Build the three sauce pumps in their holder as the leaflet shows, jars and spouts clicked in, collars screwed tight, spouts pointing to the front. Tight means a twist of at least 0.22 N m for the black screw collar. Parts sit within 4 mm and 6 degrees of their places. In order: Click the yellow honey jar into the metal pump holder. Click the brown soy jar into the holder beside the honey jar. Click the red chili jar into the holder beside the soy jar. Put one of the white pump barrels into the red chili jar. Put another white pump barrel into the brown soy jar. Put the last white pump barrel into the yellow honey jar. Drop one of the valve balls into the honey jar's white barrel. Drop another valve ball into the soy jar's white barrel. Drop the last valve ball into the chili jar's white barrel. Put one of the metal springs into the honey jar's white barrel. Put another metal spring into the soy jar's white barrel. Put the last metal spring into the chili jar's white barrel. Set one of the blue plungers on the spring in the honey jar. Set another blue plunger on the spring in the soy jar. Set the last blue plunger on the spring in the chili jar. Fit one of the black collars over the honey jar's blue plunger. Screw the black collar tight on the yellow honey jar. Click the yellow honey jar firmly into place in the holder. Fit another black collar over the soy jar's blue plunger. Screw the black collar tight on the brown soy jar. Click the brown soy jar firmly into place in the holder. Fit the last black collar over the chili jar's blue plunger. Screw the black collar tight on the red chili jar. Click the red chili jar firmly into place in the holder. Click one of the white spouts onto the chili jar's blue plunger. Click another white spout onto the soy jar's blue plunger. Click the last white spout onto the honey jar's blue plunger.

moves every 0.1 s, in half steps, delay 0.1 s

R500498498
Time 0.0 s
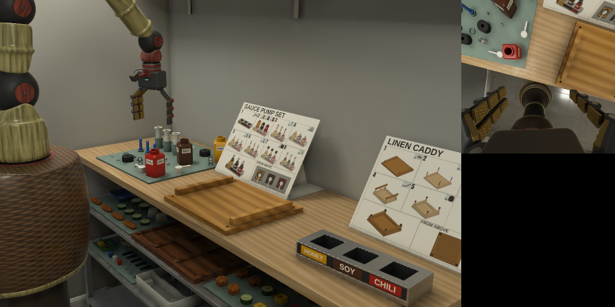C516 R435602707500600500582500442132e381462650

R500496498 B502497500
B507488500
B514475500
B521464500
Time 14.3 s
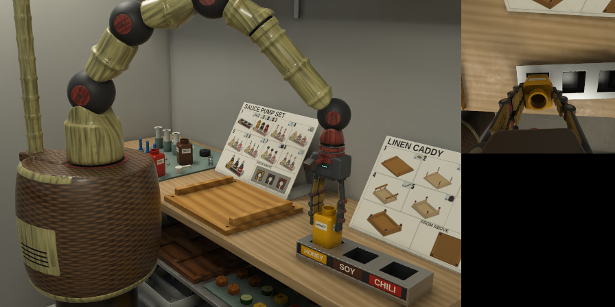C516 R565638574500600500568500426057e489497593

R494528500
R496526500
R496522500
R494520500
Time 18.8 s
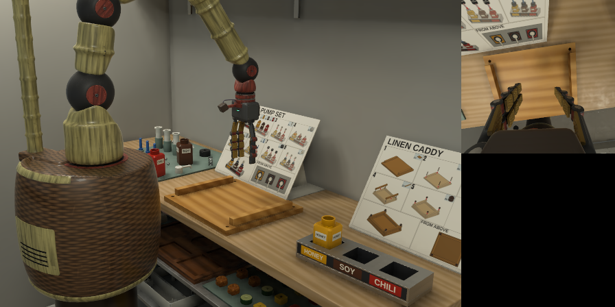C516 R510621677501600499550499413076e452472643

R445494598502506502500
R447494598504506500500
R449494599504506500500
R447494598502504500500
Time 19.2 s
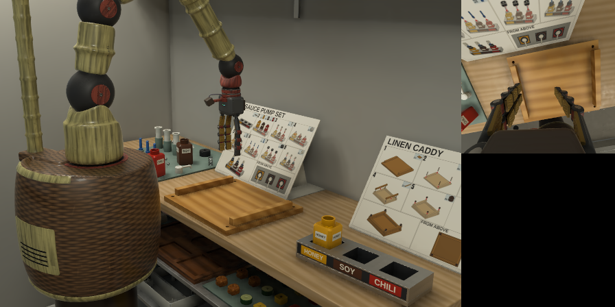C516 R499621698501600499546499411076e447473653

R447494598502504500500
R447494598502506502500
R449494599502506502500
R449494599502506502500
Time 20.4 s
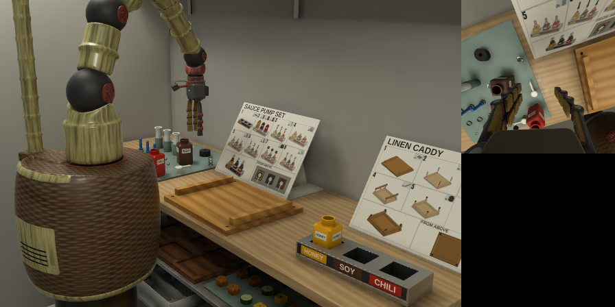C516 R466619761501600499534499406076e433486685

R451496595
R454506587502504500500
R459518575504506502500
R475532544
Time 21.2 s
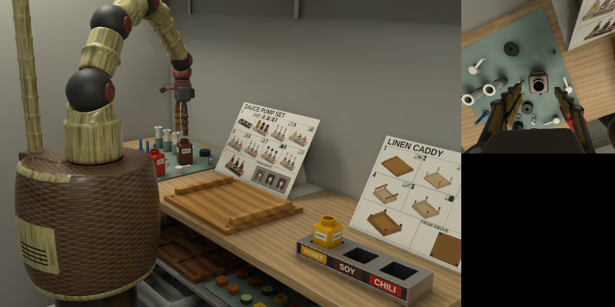C516 R453627785500600499529499404076e429499699

hold
hold
hold
hold
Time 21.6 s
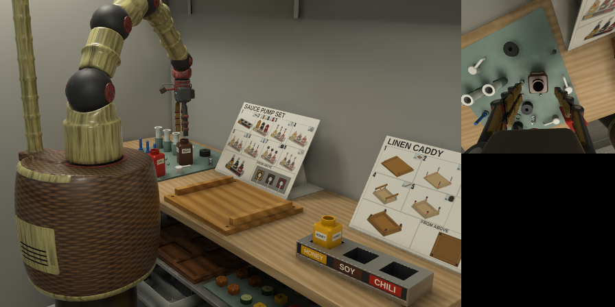C516 R453627785500600500529500404076e429499699

R502496496
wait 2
R500496496
hold
R502506496500498500500
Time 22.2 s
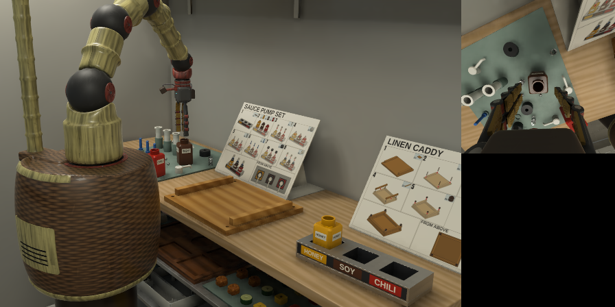C516 R453627785500600500529500404076e429499699

R502524496500496500500
R502542496
R502550498
R500552498
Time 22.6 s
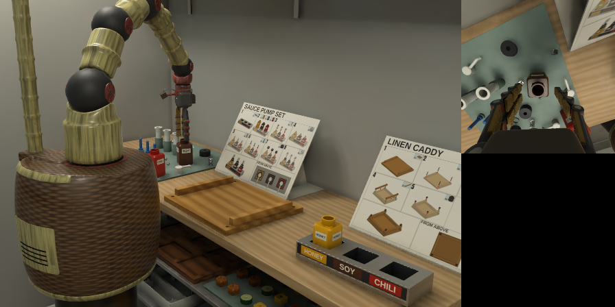C516 R454635785500600499531499405076e430504702

R500550496
R500542496
R500528496
R500514496
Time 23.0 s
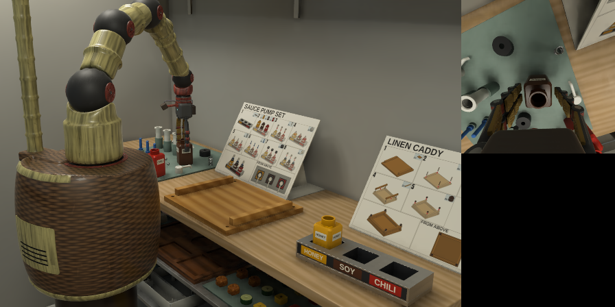C516 R454645785500600499531499405076e431510705

hold
hold
hold
hold
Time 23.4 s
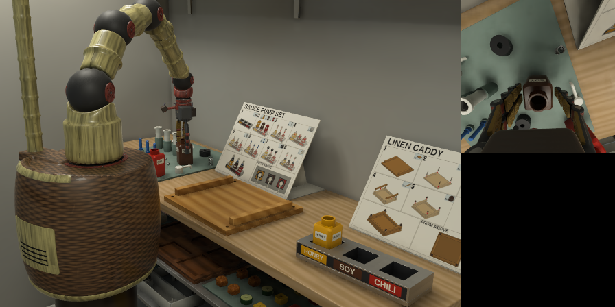C516 R454645785500600500531500405076e431510705

R500498498502500500472
hold
R500496496
hold
hold
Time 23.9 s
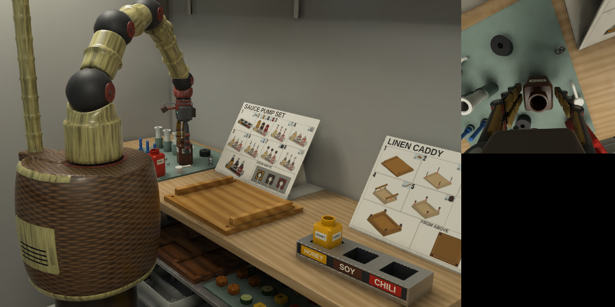C516 R454646785500600500531500405074e431510705

hold
hold
hold
hold
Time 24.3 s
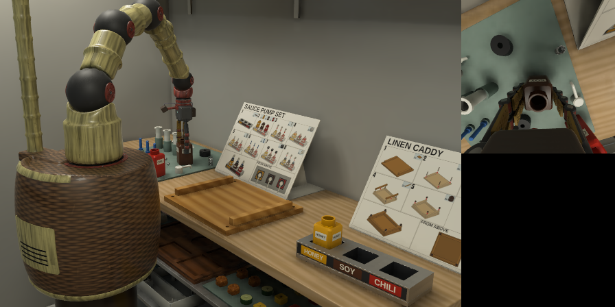C516 R454646785500600500531500405057e431510705

hold
R500492496
R503468492
R507442484500498500500
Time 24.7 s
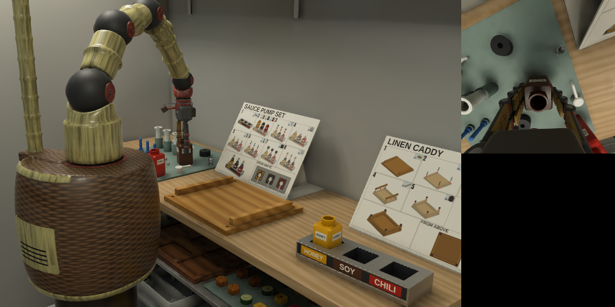C516 R454645784500600500531500405057e431508704

R521428459
R537434428500496500500
R551452409500496500500
R555468402498494500500
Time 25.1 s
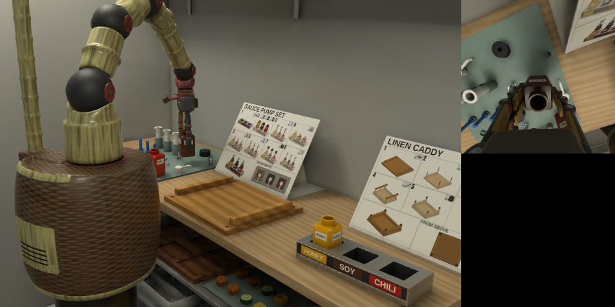C516 R459632774500600501533501406057e433495693

R555478402496494500500
R555478402496494500500
R555476400498496500500
R555476398498496500500
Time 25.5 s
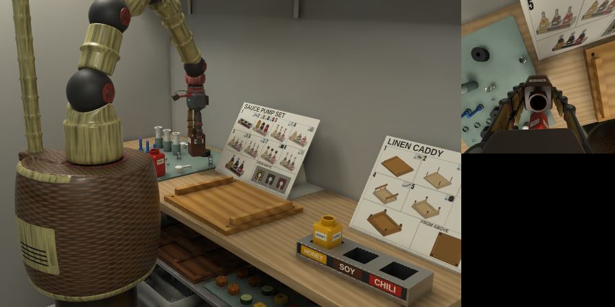C516 R471627754500600501537501407057e438486681

R555476398498494500500
R557476398498494500500
R557476398498494500500
R555476400
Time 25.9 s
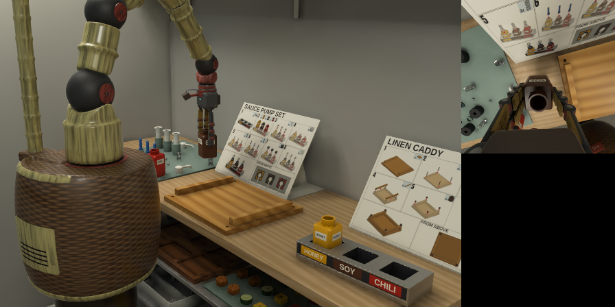C516 R483623733500600501541501409057e443479668

R555476400498496500500
R555478400498494500500
R557478400498494500500
R557476400498494500500
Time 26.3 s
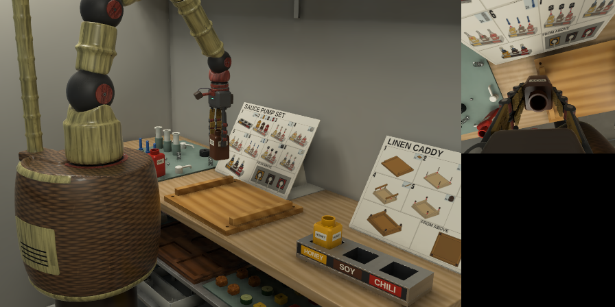C516 R494619712500600501544501410057e446473656

R555476400498494498500
R555476398498494498500
R555476400
R555476400498496500500
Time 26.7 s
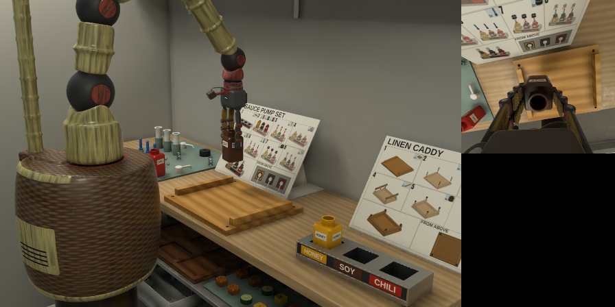C516 R506614691500600501548501412057e448470644

R555478400498494500500
R555478400498494500500
R555476402496494498500
R555476402496494498500
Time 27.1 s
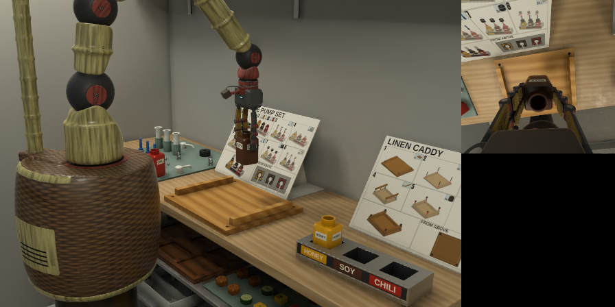C516 R518610670499600501551502414057e451468634

R555476402498494498500
R555476400498496500500
R555474400498496500500
R555476402498494500500
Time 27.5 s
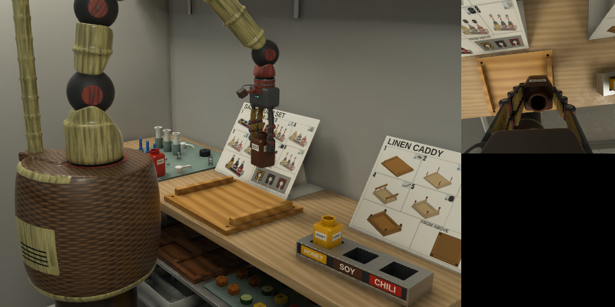C516 R530606649499600501554501416057e455467626

R555476402498494498500
R555476402498494498500
R555478400498494498500
R555482400
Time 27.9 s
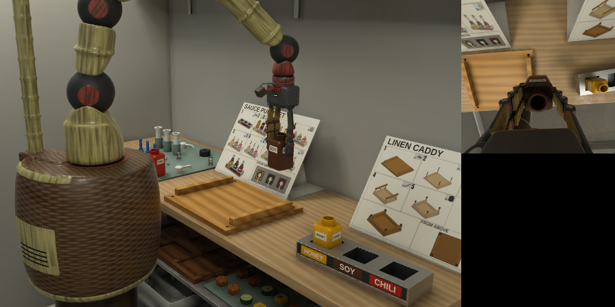C516 R542601629500600501558501419057e460469618

R555488400498496500500
R555496400498494500500
R555506400498494498500
R555512400498494498500
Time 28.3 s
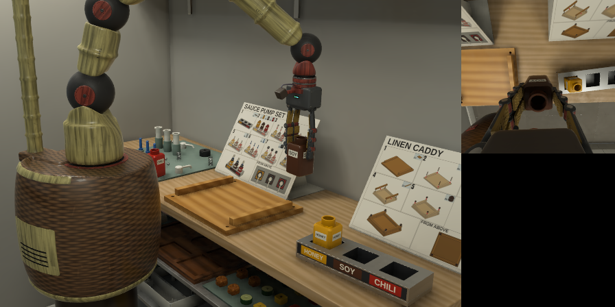C516 R554600607499600501561502421057e468473609

R553516402498494498500
R553520402498494498500
R553520402498496498500
R553520402498496498500
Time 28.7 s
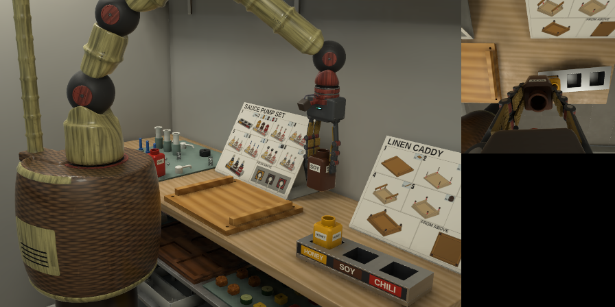C516 R565604587499600501564501424057e478482599

R553522402498494498500
R553524402498494498500
R551528405498494498500
R546538413
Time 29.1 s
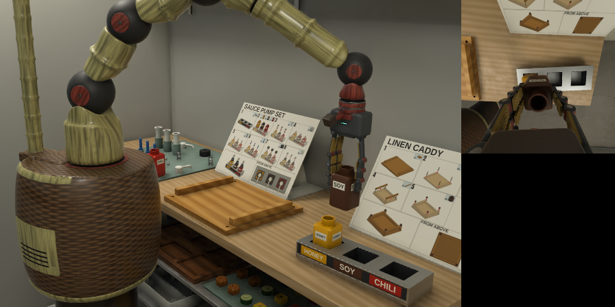C516 R577610566499600501567501426057e488494589

R532564440498498498500
R514586471498498498500
R502582494
R498556500
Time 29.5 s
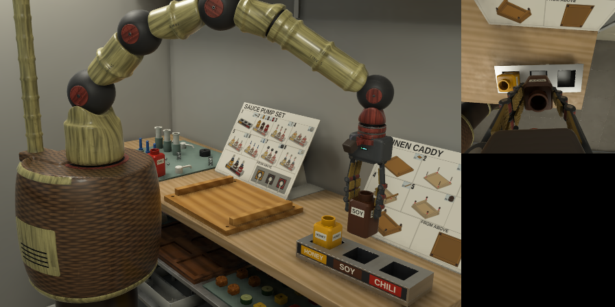C516 R583625555499600501569501427057e495507584

R498526502
hold
hold
hold
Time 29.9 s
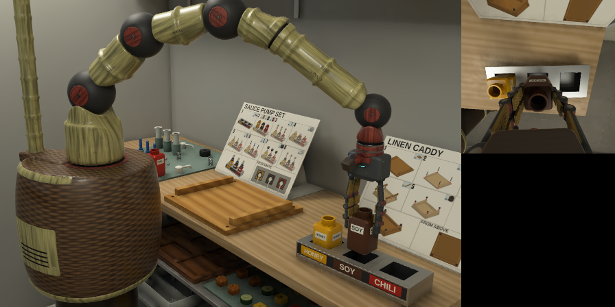C516 R583630555500600500569500427057e496508583

hold
hold
R494496502
hold
hold
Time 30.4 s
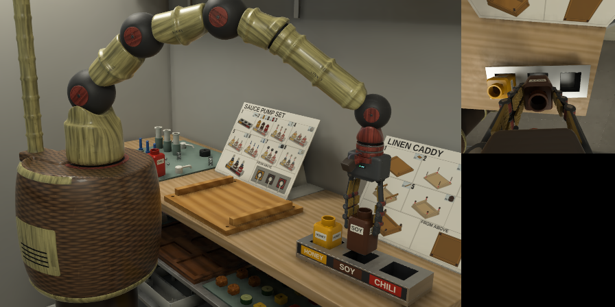C516 R583631555500600500569500427057e496508583

hold
hold
R496512498500502500500
R494528498500504500500
R494536498500504500500
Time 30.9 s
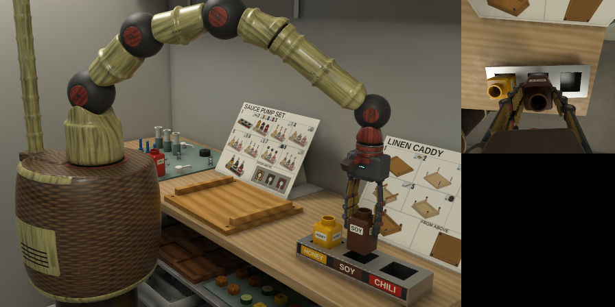C516 R583633555500600500568500427057e497510583

R498530498
R496526500
R494528500
R494526500
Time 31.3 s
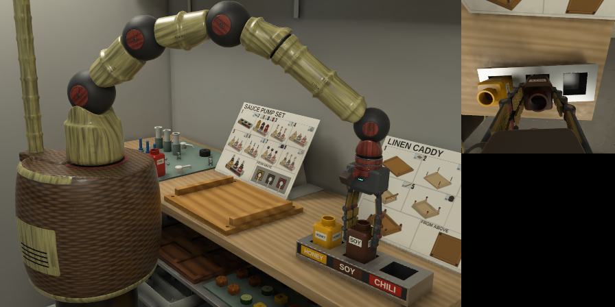C516 R583640555500600500567500426057e498514582

R496526500
R494524500
R492524499
R492524499
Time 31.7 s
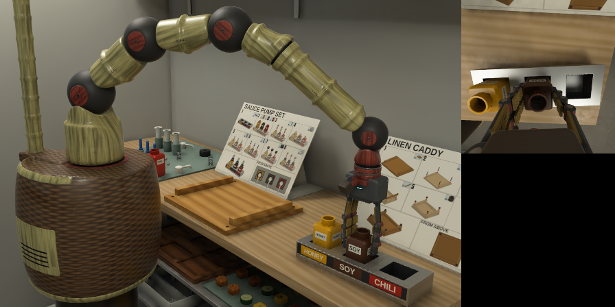C516 R583644555500600500567500426057e499517582

R492522499
R492514499
R492506499
R494498498
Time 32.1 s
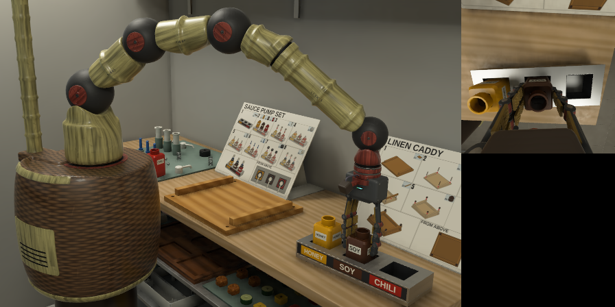C516 R583644555500600500567500426057e499517582

R494490498
hold
R494488498
hold
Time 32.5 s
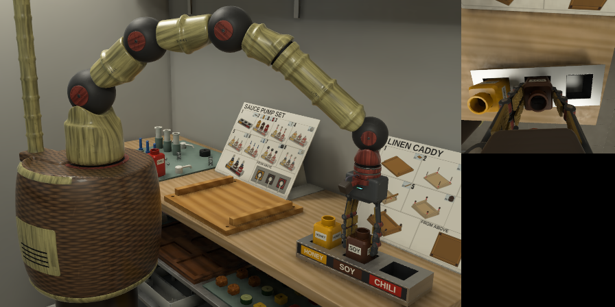C516 R583644555500600500567500426057e499516582

Re508500499
hold
hold
R496492498500500500519
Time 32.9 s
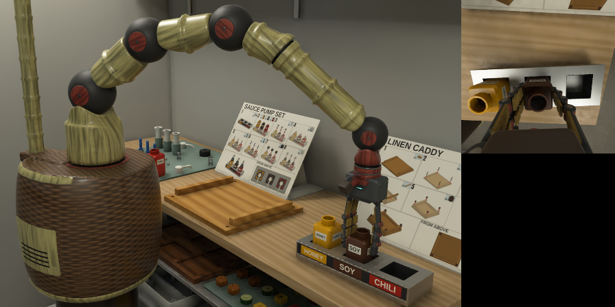C516 R583644555500600500567500426057e499515582

R496496500
hold
R496492498
R496468498
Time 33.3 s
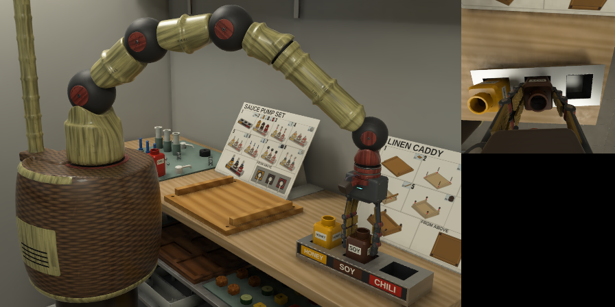C516 R583644555500600500567500426059e499515582

R498438502
R491410511
R476404526
R456428551
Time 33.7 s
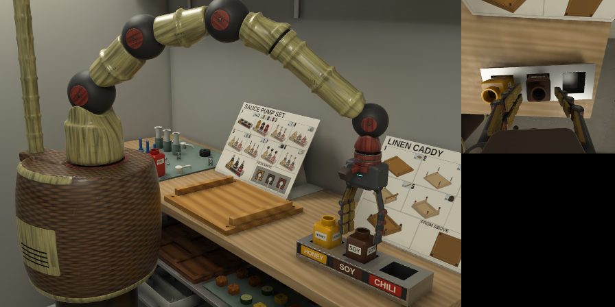C516 R582631557501600500567499426076e494504585

R436462576500498502500
R426486587
R425490589
R425492589502498502500
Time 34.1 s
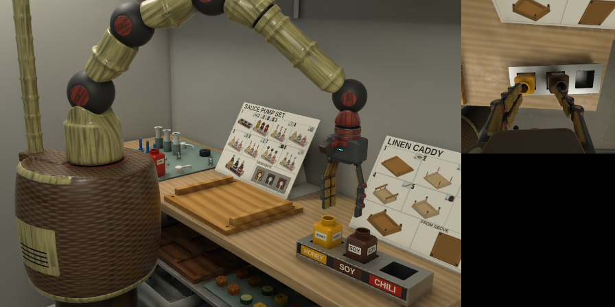C516 R569623572501600499568499426076e485491594

R426492587
R424492587502498502500
R424492587502498500500
R425492589502498500500
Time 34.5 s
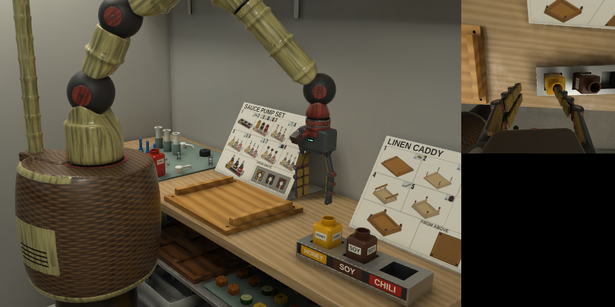C516 R553623591500600500569499427076e475481604

R425492589502498502500
R425492589
R426494587502498502500
R426494587
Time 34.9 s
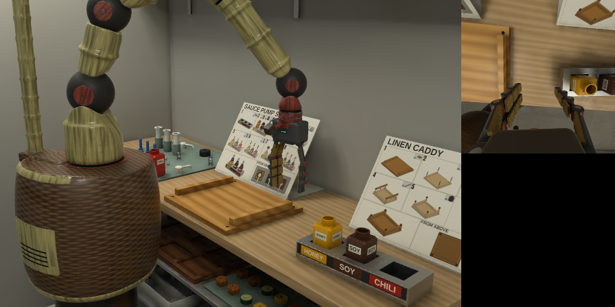C516 R538622610500600500569499428076e466474613

R425494589502496500500
R425494589
R425492589
R426494587502498502500
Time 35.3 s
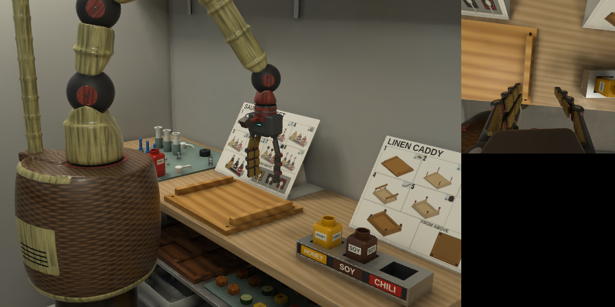C516 R523621629501600500571499429076e456470621

R428494587
R427494589502498502500
R425494589
R425494589502498502500
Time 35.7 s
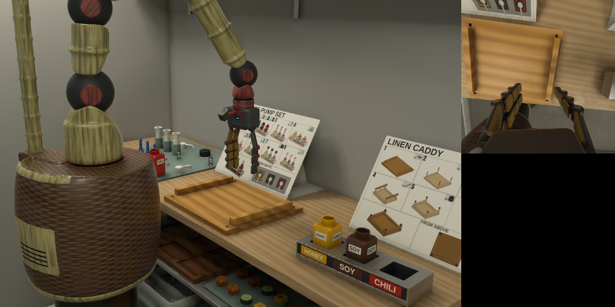C516 R507621648501600499572499430076e447467629

R425494589
R425494589502498500500
R427494589
R427494589502498502500
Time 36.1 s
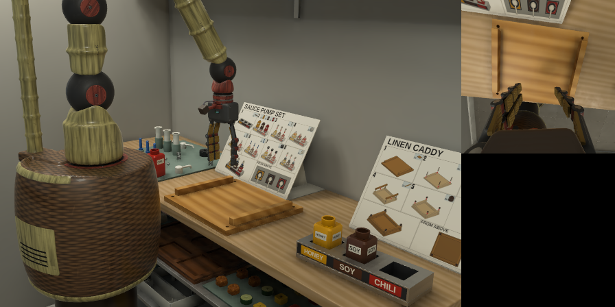C516 R492620666501600499572498431076e439465636

R427494589504498502500
R427494589504496502500
R427494589
R427494591
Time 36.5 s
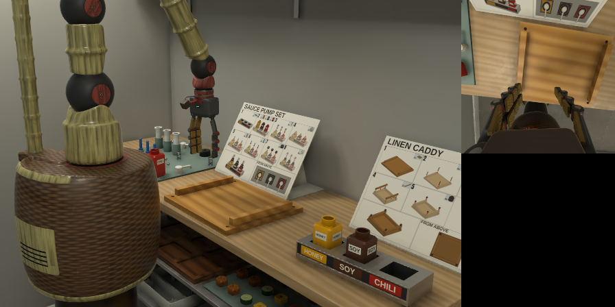C516 R476619685501600499574499432076e433465643

R427494591502498502500
R427494589
R427494589
R429496589504498502500
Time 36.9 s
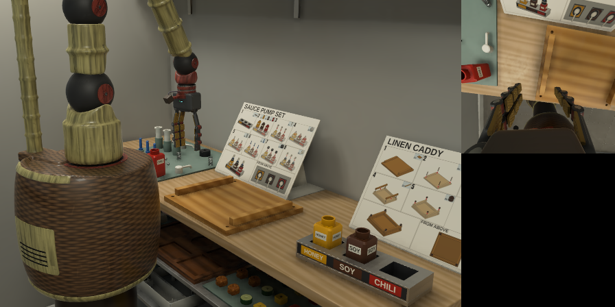C516 R461619704501600499574498433076e427466652

R429494589
R430494587502498502500
R429492589502498502500
R429494589
